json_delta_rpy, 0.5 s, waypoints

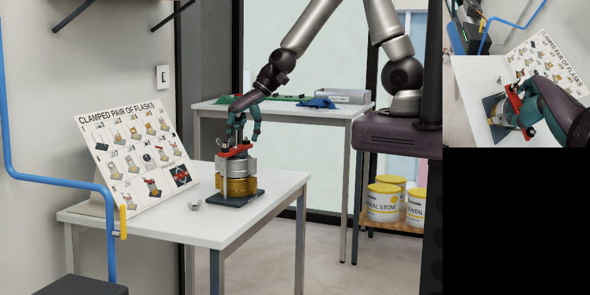R 420 250 190, 0 -1 -100, 71 70 0, 32, tips 15 15 124, 13 81 125, 6 44 74, -10 40 66, -22 39 59. Camera -391 1562 482, 55 -81 -20, -83 -56 0

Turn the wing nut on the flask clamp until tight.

{"arm": {"position": {"x": -7.9, "y": 29.4, "z": -1.0}, "rotation": {"roll": 0.2, "pitch": 0.2, "yaw": 4.3}, "grip": 0.30, "thumb": {"thumb_x": 0.1, "thumb_y": 0.1, "thumb_z": 0.0}, "index": {"index_x": 2.0, "index_y": -7.0, "index_z": 0.0}, "middle": {"middle_x": 0.0, "middle_y": 0.0, "middle_z": 0.1}, "ring": {"ring_x": -0.1, "ring_y": -0.6, "ring_z": -0.3}, "little": {"little_x": 0.1, "little_y": -0.5, "little_z": 0.1}}}
